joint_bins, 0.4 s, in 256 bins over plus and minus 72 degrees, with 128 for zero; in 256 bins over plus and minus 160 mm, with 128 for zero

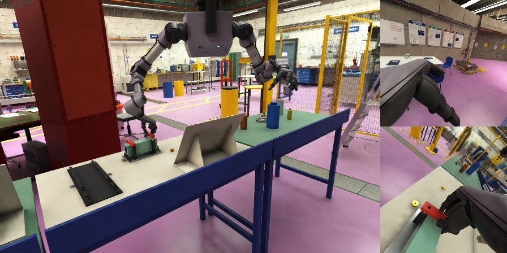R joints -32 44 100 74 -84 -123, 126 -418 135, -2 0 -100, -52 85 1, 16, tips 15 33 124, 22 63 125, 5 63 125, -12 43 56, -28 40 51. L joints -18 30 132 29 -41 52, 459 262 427, 40 -63 -66, -92 -32 -24, 96, tips 15 12 123, 26 -105 124, 5 -106 125, -16 -106 122, -40 -102 103. Torso joints 764. Base. Camera 1521 -317 569, -95 11 -28, 13 99 -4

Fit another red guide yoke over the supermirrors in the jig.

133 122 121 123 126 123 2 128 128 128 128 128 128 128 128 128 128 128 128 128 128 128 128 128 128 128 128 128 255 128 128 128 128 128 128 128 128 128 128 128 128 128 128 128 128 128 128 128
